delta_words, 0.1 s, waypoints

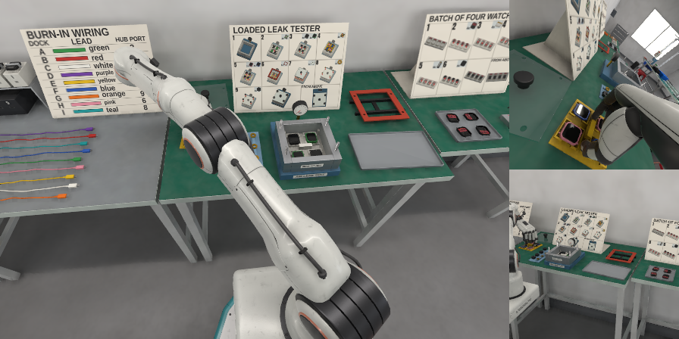R -199 646 648, 1 100 -1, 100 -1 -1, 34, tips 21 28 176, 22 104 178, 9 62 106, -14 57 94, -31 56 85. Base. Head -6 54. Camera 673, 0 81 59, 100 0 0

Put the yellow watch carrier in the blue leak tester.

R up 1 tipaway 0 close 2t500502500i500498500m500501500r500500500l501500499 B500500500 E500500
